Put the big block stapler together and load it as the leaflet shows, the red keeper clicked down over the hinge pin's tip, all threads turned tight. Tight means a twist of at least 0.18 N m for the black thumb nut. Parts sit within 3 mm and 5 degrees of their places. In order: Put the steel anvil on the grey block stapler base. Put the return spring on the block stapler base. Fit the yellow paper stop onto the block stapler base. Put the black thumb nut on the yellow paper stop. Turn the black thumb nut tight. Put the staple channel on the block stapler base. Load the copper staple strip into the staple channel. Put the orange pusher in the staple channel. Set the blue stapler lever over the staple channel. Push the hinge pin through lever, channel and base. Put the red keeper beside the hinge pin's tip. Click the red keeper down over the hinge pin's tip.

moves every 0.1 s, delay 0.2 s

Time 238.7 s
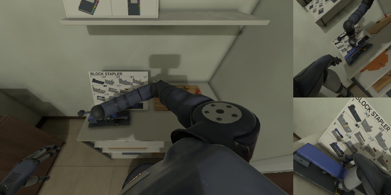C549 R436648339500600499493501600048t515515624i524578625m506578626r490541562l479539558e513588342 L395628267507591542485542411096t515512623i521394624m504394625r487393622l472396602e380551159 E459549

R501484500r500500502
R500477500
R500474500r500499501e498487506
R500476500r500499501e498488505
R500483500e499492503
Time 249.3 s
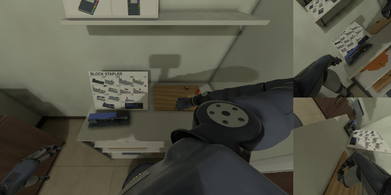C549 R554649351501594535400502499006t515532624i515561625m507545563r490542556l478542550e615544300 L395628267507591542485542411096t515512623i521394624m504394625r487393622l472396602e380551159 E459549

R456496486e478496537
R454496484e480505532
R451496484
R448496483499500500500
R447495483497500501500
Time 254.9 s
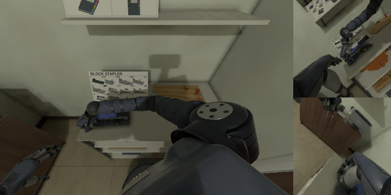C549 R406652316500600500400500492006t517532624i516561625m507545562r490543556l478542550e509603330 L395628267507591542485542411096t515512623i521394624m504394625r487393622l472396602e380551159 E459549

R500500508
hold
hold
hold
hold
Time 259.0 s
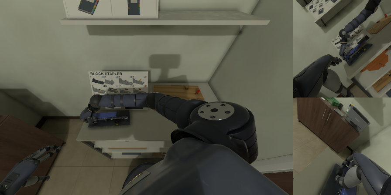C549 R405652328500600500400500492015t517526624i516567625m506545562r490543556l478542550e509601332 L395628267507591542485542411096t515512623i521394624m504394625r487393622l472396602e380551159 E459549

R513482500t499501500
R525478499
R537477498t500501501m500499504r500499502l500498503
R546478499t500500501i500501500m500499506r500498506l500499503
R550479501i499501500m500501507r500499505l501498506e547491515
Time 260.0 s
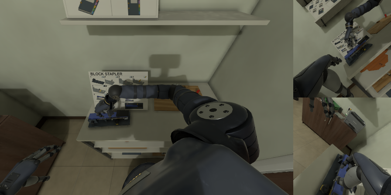C549 R437635330499600500400499492016t516525624i515568625m507544572r490541562l478540556e540595343 L395628267507591542485542411096t515512623i521394624m504394625r487393622l472396602e380551159 E459549

R551500522500512500500r500500502l500500502
R551500522500514500500
R551500522500515499500r500499501
R551500522500514499500r500499501l501499501
R550500522500514500500
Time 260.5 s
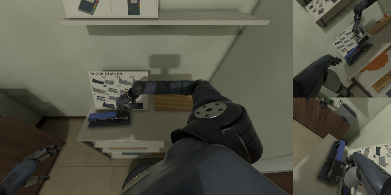C549 R465634341499600500401499512016t516525624i515568625m507543574r490541565l478540559e570586340 L395628267507591542485542411096t515512623i521394624m504394625r487393622l472396602e380551159 E459549

R550500522500515500500
R551500522500515499500
R551500522499515499500
R550500522500514500500
R550501522500514500500
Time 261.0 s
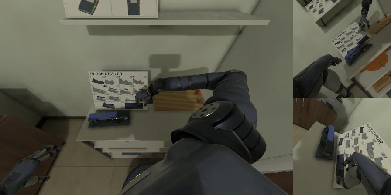C549 R492634353500600500408500538016t516525624i515568625m507543574r490540566l479539560e592566333 L395628267507591542485542411096t515512623i521394624m504394625r487393622l472396602e379551159 E459549

R551500522500515500500
R551500522500515500500e511464483
R551500522500515499500e508471484
R550500522500515499500
R551500522500514500500
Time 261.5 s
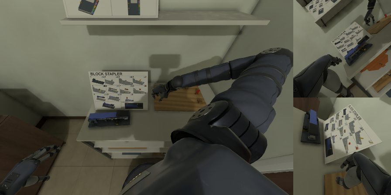C549 R520634364499600500421500562016t516525624i515568625m507543574r490540566l479539560e601542324 L395628267507591542485542411096t515512623i521394624m504394625r487393622l472396602e380551159 E459549

R550500523500514500500
R550501522500515499500
R551502521500515499500
R551503522500515500500
R551505521500515500500
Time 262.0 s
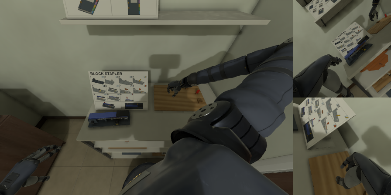C549 R547634376500600500441500581016t516525624i515568625m507543574r490540566l479539560e603530317 L395628267507591542485542411096t515512623i521394624m504394625r487393622l472396602e380551159 E459549

R551505521500514500500
R551506520500514499500
R551507520500515499500
R551507520501515500500
R551507521501515500500
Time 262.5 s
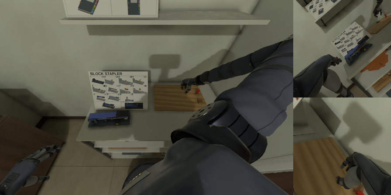C549 R575636387500600500465500594016t516525624i515568625m507543574r490540566l479539560e602527318 L395628267507591542485542411096t515512623i521394624m504394625r487393622l472396602e380551159 E459549

R550507520500514499500
R549508519500514499500
R544508518500512499500
R535508515500510500500
R524508509501507500500
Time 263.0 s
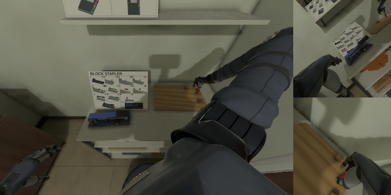C549 R602641397500600500491500600016t516525624i515568625m507543574r490540566l479539560e597530326 L395628267507591542485542411096t515512623i521394624m504394625r487393622l472396602e380551159 E459549

R512508505501504499500
R503506502
hold
R499500500500500500500
hold
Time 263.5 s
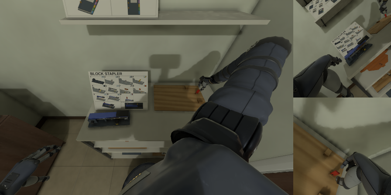C549 R613645402500600500502500600016t516525624i515568625m507543574r490540566l479539560e595537330 L395628267507591542485542411096t515512623i521394624m504394625r487393622l472396602e379551159 E459549

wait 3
R500500500
hold
hold
R500505502t499504500i500496500
R500509503500499501500t499505500i500495500
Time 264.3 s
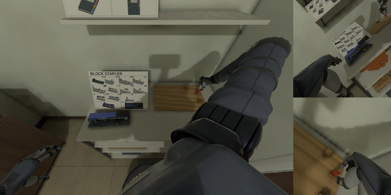C549 R613645402500600500502500600016t516525624i515568625m507543574r490540566l479539560e595537330 L395628267507591542485542411096t515512623i521394624m504394625r487393622l472396602e380551159 E459549

R500507502
R500503501t500504499i500496499
R500504500t501509497i501490497m500500498r500501498l500501498
R500507499t500501500i500498500m499500500r500501500l500501500
R500508499t501504499i501495499m500500499r500500499l500500499
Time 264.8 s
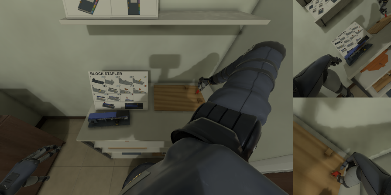C549 R612648403499600500501500600007t515531624i515562625m507543574r490540566l479539560e595540330 L395628266507591542485542411096t515512623i521394624m504394625r487393622l472396602e380551159 E459549

R500507500t501507498i501493498m500500497r500500497l500500497
R500505501t500497501i499504501m500500501r500500501l500500501
hold
R500501499t499493502i499509502r500500502l500500502
Rt500497501i500504501
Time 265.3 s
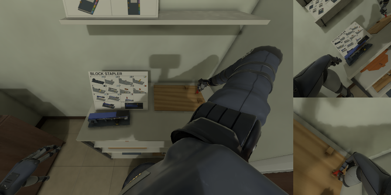C549 R612651403499600500501500600001t516535623i516558624m506543572r490540565l479539558e596543330 L395628267507591542485542411096t515512623i521394624m504394625r487393622l472396602e380551159 E459549

Rt500499500i500501500
hold
Rt500505500i500495500
hold
Ri500495500
Rt500504500i501494500
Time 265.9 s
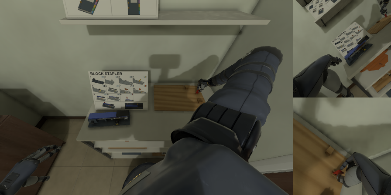C549 R612651403499600500502500600005t515532624i516561626m506543574r490540566l478539559e596544330 L395628267507591542485542411096t515512623i521394624m504394625r487393622l472396602e380551159 E459549

Rt500504500i501494500
Rt500504500i501494500
Ri500497500
Rt500506498i501493497
Rt501511496i502487495m500500497r500500497l501500497
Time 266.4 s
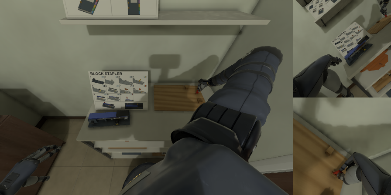C549 R612651403499600500502500600000t515537625i516554626m506543574r490540566l478539559e596544330 L395628267507591542485542411096t515512623i521394624m504394625r487393622l472396602e380551159 E459549

Rt502516493i503484493
Rt502518493i502488494m500500497r500500497
R500499500m500500497r500500497l500500498
R500495500m500500497l500500498
R498490500i503486494m500500497r499500497l500501498
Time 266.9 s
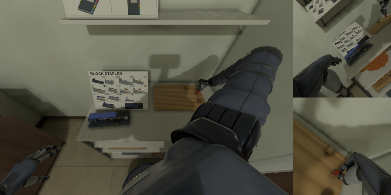C549 R612651403499600500502500600000t515537624i517552626m506543571r491540562l479539557e596544330 L395628267507591542485542411096t515512623i521394624m504394625r487393622l472396602e380551159 E459549

R489486497t502515495m500500497r499500497l501501498
R481484494
R479487493t502513495i501484493m500500497r500501497l500501498
R480492492
R480496492
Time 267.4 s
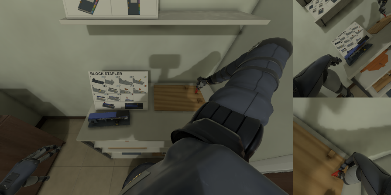C549 R607645401499600500502500600000t515540624i519553626m506543566r490540559l479540553e596537329 L395628267507591542485542411096t515512623i521394624m504394625r487393622l472396602e380551159 E459549

R480497493m500501498r500501499l500501499
R479497493499500500500
R469496490
R457494486t504514495i502485494m500501499r500502499
R449492485
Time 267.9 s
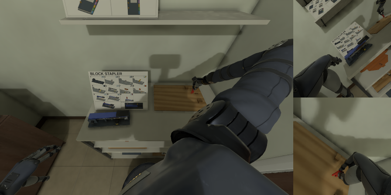C549 R596643398500600499502501600000t514539624i517553625m506544563r490542556l478542551e602535322 L395628267507591542485542411096t515512623i521394624m504394625r487393622l472396602e379551159 E459549

R448492484
R447493483
R446493482
R447492481500499501500
R448492481
